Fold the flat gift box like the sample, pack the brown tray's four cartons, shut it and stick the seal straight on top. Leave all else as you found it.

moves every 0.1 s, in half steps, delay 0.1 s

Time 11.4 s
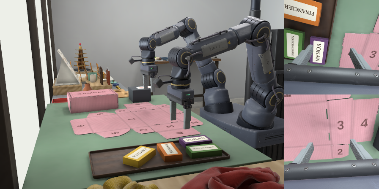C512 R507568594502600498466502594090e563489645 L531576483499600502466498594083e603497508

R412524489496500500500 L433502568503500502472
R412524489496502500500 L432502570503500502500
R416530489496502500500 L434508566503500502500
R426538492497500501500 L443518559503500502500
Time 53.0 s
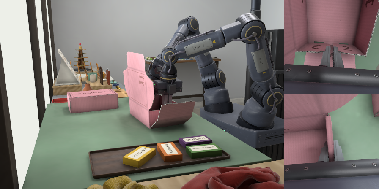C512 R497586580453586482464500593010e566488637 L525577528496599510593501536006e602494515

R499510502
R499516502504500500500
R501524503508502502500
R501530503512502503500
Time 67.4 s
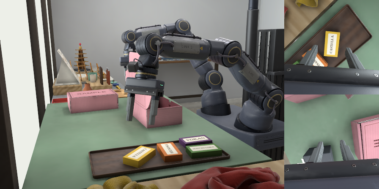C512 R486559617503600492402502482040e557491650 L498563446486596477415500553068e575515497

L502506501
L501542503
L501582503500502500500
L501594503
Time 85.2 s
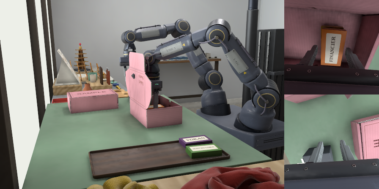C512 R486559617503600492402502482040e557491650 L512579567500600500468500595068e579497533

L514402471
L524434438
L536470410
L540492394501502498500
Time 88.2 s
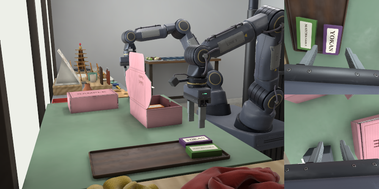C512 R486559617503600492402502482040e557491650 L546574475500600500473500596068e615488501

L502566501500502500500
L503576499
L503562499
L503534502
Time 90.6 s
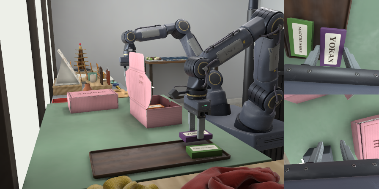C512 R486559617503600492402502482040e557491650 L546581475500600500474500597055e613489500

L491414539500498500500
L483436566500496500500
L474466586
L468486597500498500500
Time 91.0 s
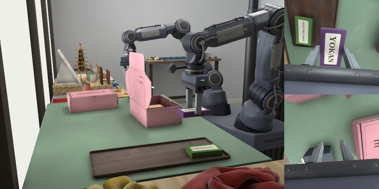C512 R486559617503600492402502482040e557491650 L544563482500600500473500596055e618486504

L465498605501496498500
L465498602
L466498600
L463496601
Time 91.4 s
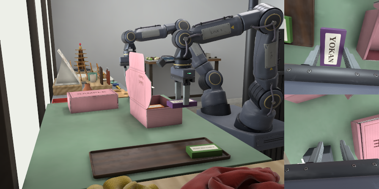C512 R486559617503600492402502482040e557491650 L536561503501600500470500595055e613486508

L464496599499498502500
L463496601
L464496604502498501500
L463498601502498501500
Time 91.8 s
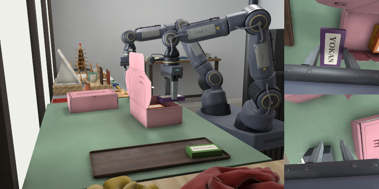C512 R486559617503600492402502482040e557491650 L528561524500600499469501595055e605487513

L465512593
L471532583500498500500
L481560554
L492582526e464520502
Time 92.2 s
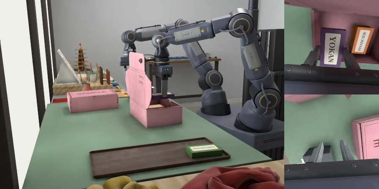C512 R486559617503600492402502482040e557491650 L520564543500600499468501595055e594489521

L500594504e469520494
L503594499
L503576499
L503550499502500501513
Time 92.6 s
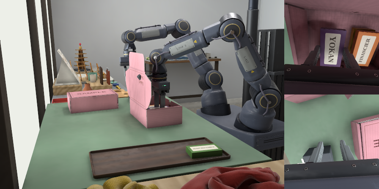C512 R486559617503600492402502482040e557491650 L519583547500600500468501595055e587493521

L501524498
L501508498
hold
hold
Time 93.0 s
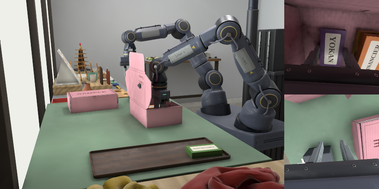C512 R486559617503600492402502482040e557491650 L519590547500600500468500595055e584495521

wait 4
L503498499
L504498498
hold
hold
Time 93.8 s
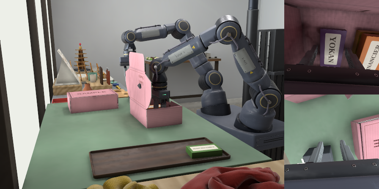C512 R486559617503600492402502482040e557491650 L519590547500600500468500595068e584495521

hold
L503452499
L503406499
L504384498
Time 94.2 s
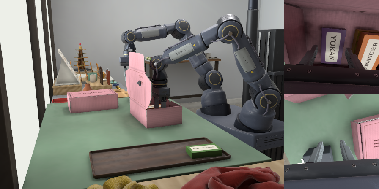C512 R486559617503600492402502482040e557491650 L519584546500600500468500595068e586494521

L506390490
L517414459500502500500
L530444427500504500500
L540474403498504499500
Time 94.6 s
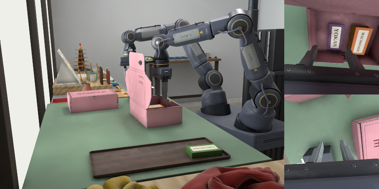C512 R486559617503600492402502482040e557491650 L521564541500600500469500595068e594489519

L542490395500504500500
L542498395500504500500
L543500393500504500500
L542500395498504499500
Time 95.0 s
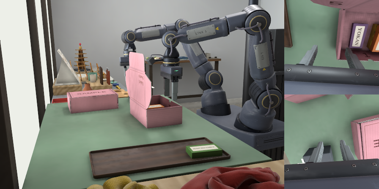C512 R486559617503600492402502482040e557491650 L530562519500600500472499596068e605487512

L542500395498504499500
L541500392500504500500
L539498391500504500500
L536498394500506500500
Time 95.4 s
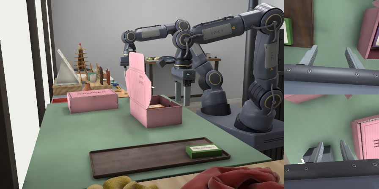C512 R486559617503600492402502482040e557491650 L539562497500600501475499597068e614486506

L534498393498506499500
L532498389498504499500
L529500390500504500500
L526508390500506500500
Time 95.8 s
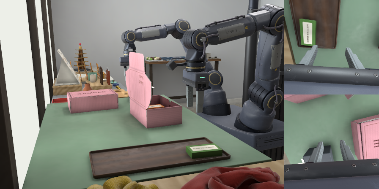C512 R486559617503600492402502482040e557491650 L545562474500600500478500598068e617487502

L525520397
L518550425497504501500
L513574454
L507558483
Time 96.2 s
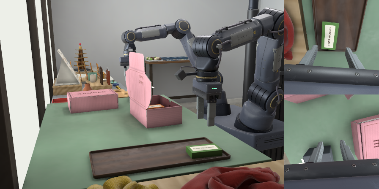C512 R486559617503600492402502482040e557491650 L550569456500600500482500598068e615491497

L502522497
hold
L501498503500500500500
L501504503
L496532502
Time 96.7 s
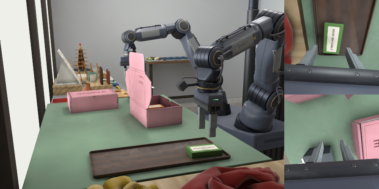C512 R486559617503600492402502482040e557491650 L550574454500600500482500598068e613492495

L493562500500502500500
L494574499
L498564499
L502536501
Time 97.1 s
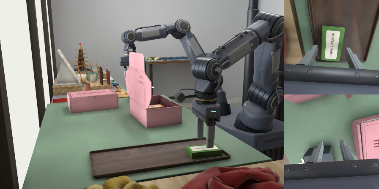C512 R486559617503600492402502482040e557491650 L549585454500600500483500598068e609495493

hold
hold
L502498501500500500497
L502498501500500500496
hold
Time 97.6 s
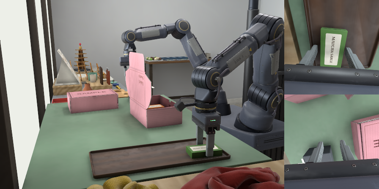C512 R486559617503600492402502482040e557491650 L549590454500600500482500598068e608496492

hold
L502498501500500500497
hold
L502498501500500500497
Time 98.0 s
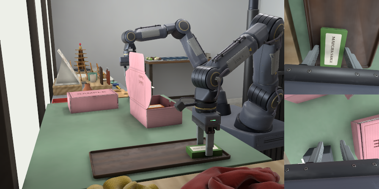C512 R486559617503600492402502482040e557491650 L549590454500600500482500598061e608496492

hold
L502498501500500500497
hold
L500498500499500502497
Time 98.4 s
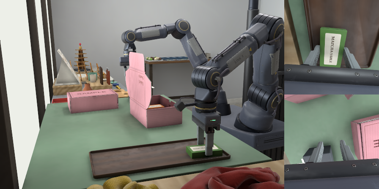C512 R486559617503600492402502482040e557491650 L549590454501600500482500598056e608496492

hold
hold
L502500501
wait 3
L502456501
L501412503
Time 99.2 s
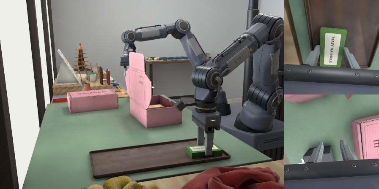C512 R486559617503600492402502482040e557491650 L549590454500600500482500598055e608496492

L499384509
L499392522
L493414549501498498500
L486440577501496498500
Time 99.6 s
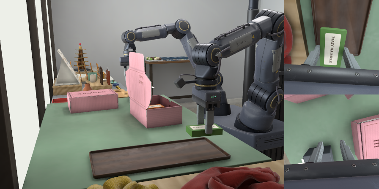C512 R486559617503600492402502482040e557491650 L548570456500600500482500598055e613491496

L484468597500494500500
L482486607500494500500
L481496605500494500500
L476500606
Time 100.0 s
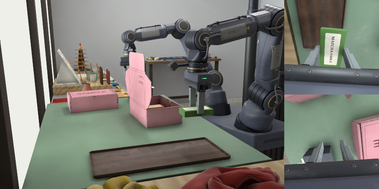C512 R486559617503600492402502482040e557491650 L545562475500600500479500598055e617487502

L473498607502496501500
L469498607502494501500
L467496601
L465496602500496500500
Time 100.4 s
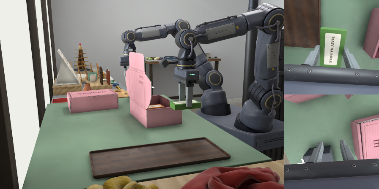C512 R486559617503600492402502482040e557491650 L539561497500600500475500597055e615486506

L464496604500496500500
L463498601500496500500
L463496601502496501500
L463496601502494501500
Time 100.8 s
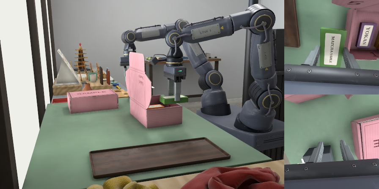C512 R486559617503600492402502482040e557491650 L531561518500600499472501596055e607486511

L465498602
L465508597500496500500
L470534580
L480564555502498501500
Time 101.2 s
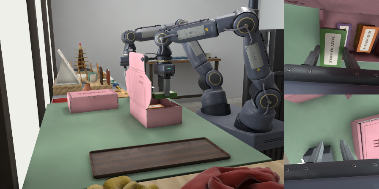C512 R486559617503600492402502482040e557491650 L522561539500600500469500595055e597488518

L491584527502498501500
L499590509
L503574499
L503554499500500500513
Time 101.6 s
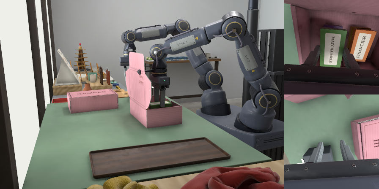C512 R486559617503600492402502482040e557491650 L519577547500600500468500595055e589492522

L503526499
hold
L501498498
hold
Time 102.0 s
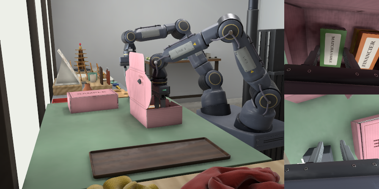C512 R486559617503600492402502482040e557491650 L519585547500600500468500595057e586493522

hold
hold
hold
L503452499
L504408498500502500472
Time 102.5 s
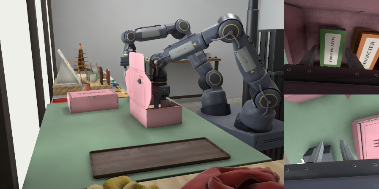C512 R486559617503600492402502482040e557491650 L519584546501600500468500595068e586493522

L509388489499508502500
L516402472500518500500
L527434444500534500500
L540466419500548500500
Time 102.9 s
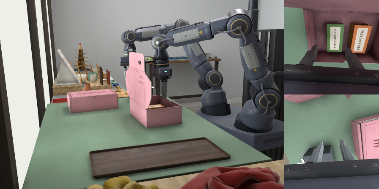C512 R486559617503600492402502482040e557491650 L521563543500600500476500597061e594489520

L549486406500558500500
L549492406500560500500
L544492408500560500500
L537492408500560500500
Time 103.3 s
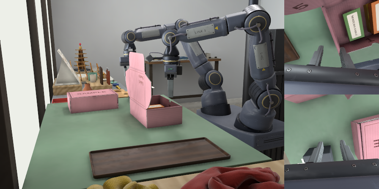C512 R486559617503600492402502482040e557491650 L531560524499600500517500599040e606487511

L518494413502560501500
L496496419504562505500
L474498429508560507500
L458498432508560509500
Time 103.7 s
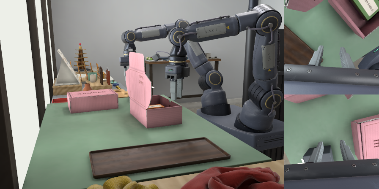C512 R486559617503600492402502482040e557491650 L532559506498600503557498582040e612487505

L450498434508558509500
L449498436508558509500
L451498437508560509500
L453498441508556509500
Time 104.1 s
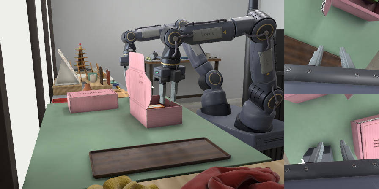C512 R486559617503600492402502482040e557491650 L522559493495599512586498552040e604493498

L470498460506536506500
hold
hold
hold
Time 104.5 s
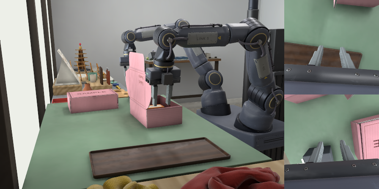C512 R486559617503600492402502482040e557491650 L517559486495598517595499532040e597500494

L502500501
hold
L502500501
L501500503
hold
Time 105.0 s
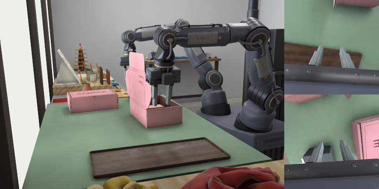C512 R486559617503600492402502482040e557491650 L517559486495599516595500532040e597499494

hold
hold
R488476472496492500500 L495474525
R476454442491486499500 L485450549
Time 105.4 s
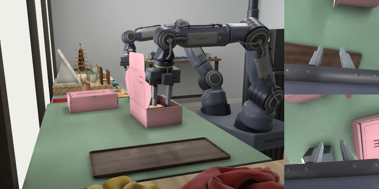C512 R486558616503600492402502482040e557491650 L517559486495599516595500533040e597500494

R470446427489482498500 L479438564
R472448428491484499490 L482446563500500500490
R486460428493488500500 L481460565
R502472425495492501500 L480474567
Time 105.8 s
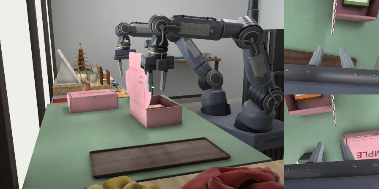C512 R479548602505599485404501471040e549494644 L512547499495599516595500532040e594498499

R514486423 L478488570
R521494431 L482496563
R516498456 L489500542
L498498515
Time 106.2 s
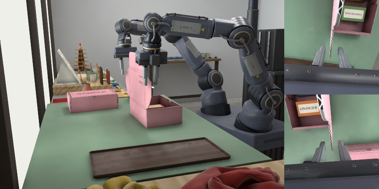C512 R482545587505599484405500468030e546495637 L508545513495599516595500532030e589498504

R503500499498498499500
hold
R502498501500500500500
hold
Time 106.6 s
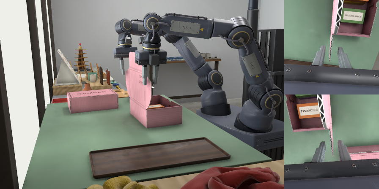C512 R482545586506598484405500467030e546495636 L507545513495599516595500532030e589498505

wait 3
R502498501500500500470 L502498501500500500470
hold
R503500499
R503500499
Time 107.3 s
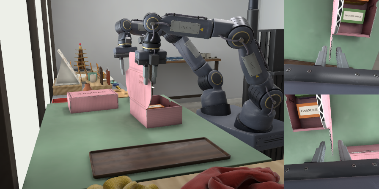C512 R482545586506599484405500468029e546495636 L507545513495599516595500532014e589498505

hold
hold
hold
hold
R506498501499510502500 L506500501500490500500
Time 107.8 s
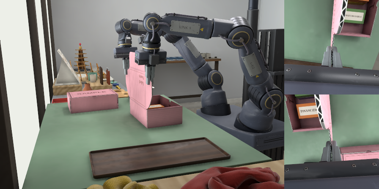C512 R482545586506599484405500468002e546495636 L507545513495599516595500533002e589498505

R514498504499528502500 L513500505501472503500
R520498505499540502500 L518500508500460504500e535480495
R523498504498544503500 L519500511500456504500
R522500501498546503500 L521500512500454504500
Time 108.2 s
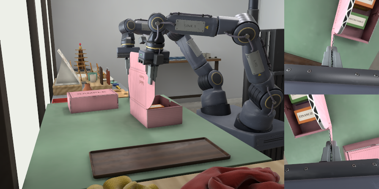C512 R485545587501598482401498487002e550493638 L510545514489598514586502551002e593495505

R522500501497548505500 L520500514500454504500
R523500500495546504500 L520502514501454505500
R526500499495544504500 L519502515500454507500
R526502499494544506500 L520502518500454507500
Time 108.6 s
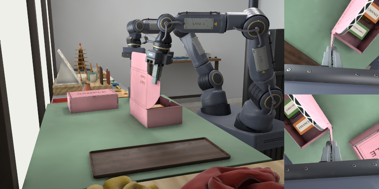C512 R489546587491598481402495521002e559488642 L514546517481598509564505577002e602490506

R527502497493544508500 L518504517501456510500
R526504494493546508500 L518504517501456510500
R526504494491544508500 L517506519503456511500
R525504493491544508500 L517506519504456514500
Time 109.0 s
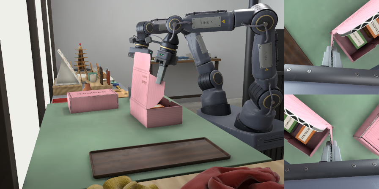C512 R494547586479596481415492552002e567485645 L517546521472596502536508593002e610486509

R525506493488542509500 L516508521504458514500
R525506493488542509500 L516508521504458514500
R526508492487542511500 L516508521504456516500
R526508492485542510500 L516510521506458517500
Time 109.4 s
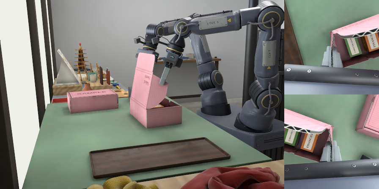C512 R499548585466592482435491576002e574483649 L520548525462592494504508600002e618484511

R526510492484540512500 L516512521507460520500
R525514493482536515500 L516514521505464524500
R526518494479534520500 L519518520505468528500
R529522498479528525500 L522524517502474533500
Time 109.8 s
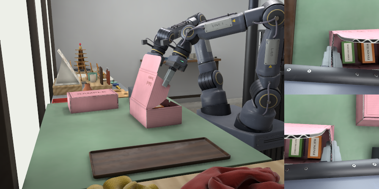C512 R504551584451585482459496591002e580483653 L523551529450585485476504597002e623482513

R530528504479520532500 L526530515497482537500
R528532507482510536500 L527534513494488538500
R526534508486504536500 L525536509490494538500
R521530507488502532500 L521532507491498532500
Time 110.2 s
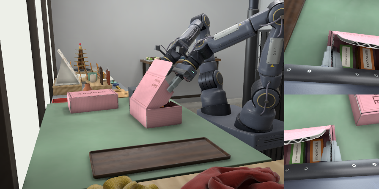C512 R510557584431568477470502595002e586483658 L528557532431568475465498594002e630482514

R512516503492500518500 L511518504495500518500
hold
hold
R501498498500500500522
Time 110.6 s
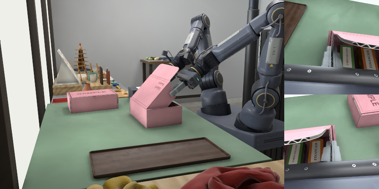C512 R512560585423559474470502595002e586483658 L530560532424559473465498594002e629481515

hold
hold
hold
hold
hold
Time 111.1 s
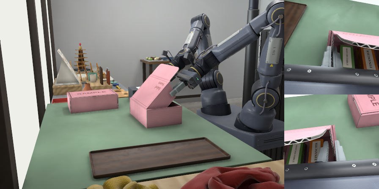C512 R512560585423559474470502595022e586483658 L530560532424559473465498594002e629481515

hold
R518480508
R546448517502500501500
R550440522512490503500
